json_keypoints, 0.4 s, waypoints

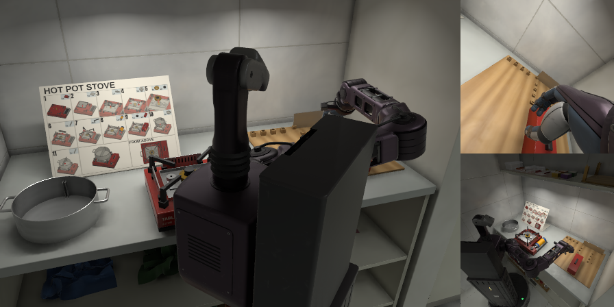R 80 -634 138, 4 -3 -100, 62 -78 5, 25, tips 12 20 104, 20 58 105, 5 58 105, -8 34 55, -18 33 50. Base. Camera -246 460 643, 47 -74 -47, -84 -54 1
{"arm": {"points": [74.7, -629.8, 257.4, 65.5, -616.3, 136.4, 93.7, -651.5, 138.7], "thumb": [12.4, 20.4, 104.5], "index": [20.1, 58.0, 105.3], "middle": [5.1, 58.4, 105.4], "ring": [-8.3, 33.7, 55.4], "little": [-17.5, 33.0, 50.0]}, "base": [0.0, 0.0, 0.000]}

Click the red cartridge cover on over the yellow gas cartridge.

{"arm": {"points": [60.0, -660.9, 250.3, 57.6, -645.2, 129.2, 66.2, -689.6, 131.8], "thumb": [12.5, 20.6, 104.6], "index": [20.1, 58.2, 105.3], "middle": [5.1, 58.5, 105.5], "little": [-18.0, 33.0, 49.4]}, "base": [0.0, 0.1, 0.000]}
